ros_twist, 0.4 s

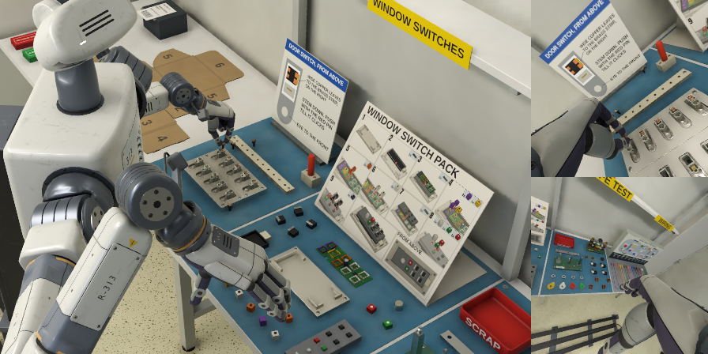R 349 -394 546, 0 0 -100, 100 0 0, 96, tips 15 -12 123, 21 106 124, 4 106 125, -13 107 122, -28 104 102. L 226 610 77, 5 3 -100, -83 -56 -6, 0, tips 15 -36 125, 16 -56 127, 6 -44 71, -10 -40 63, -21 -39 57. Base. Camera 423 -1174 1392, -4 78 -63, 100 5 0

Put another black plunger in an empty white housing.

right_twist: {linear: {x: 0.000, y: 0.000, z: 0.000}, angular: {x: 0.00, y: 0.00, z: 0.00}}
right_gripper: {position: 0.096}
right_thumb: {thumb_x: 0.000, thumb_y: 0.000, thumb_z: 0.000}
right_index: {index_x: 0.000, index_y: 0.000, index_z: 0.000}
right_middle: {middle_x: 0.000, middle_y: 0.000, middle_z: 0.000}
right_ring: {ring_x: 0.000, ring_y: 0.000, ring_z: 0.000}
right_little: {little_x: 0.000, little_y: 0.000, little_z: 0.000}
left_twist: {linear: {x: -0.116, y: -0.057, z: -0.025}, angular: {x: 0.01, y: -0.01, z: 0.51}}
left_gripper: {position: 0.001}
left_thumb: {thumb_x: 0.000, thumb_y: 0.000, thumb_z: 0.000}
left_index: {index_x: 0.000, index_y: 0.000, index_z: 0.000}
left_middle: {middle_x: 0.000, middle_y: 0.000, middle_z: 0.000}
left_ring: {ring_x: 0.000, ring_y: 0.000, ring_z: 0.000}
left_little: {little_x: 0.000, little_y: 0.000, little_z: 0.000}
cmd_vel: {linear: {x: 0.000, y: 0.000}, angular: {z: 0.000}}
